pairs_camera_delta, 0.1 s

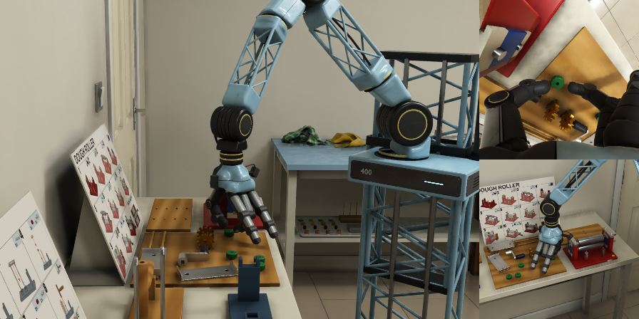R -24 180 1582, -2 98 22, 69 17 -70, 29, tips 0 -28 158, 30 125 157, 0 25 161, -30 124 157. Base. Camera 1404, 2 -98 -21

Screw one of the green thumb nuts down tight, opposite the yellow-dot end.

position x=+0 y=+5 z=+1 rotation rx=+0.0 ry=+0.0 rz=+0.1 grip=+1 thumb thumb_x=+0 thumb_y=+0 thumb_z=+0 index index_x=+0 index_y=+1 index_z=+0 middle middle_x=+0 middle_y=+0 middle_z=+0 ring ring_x=+0 ring_y=+0 ring_z=+0 | base forward=+0 left=+0 turn_left=+0.0
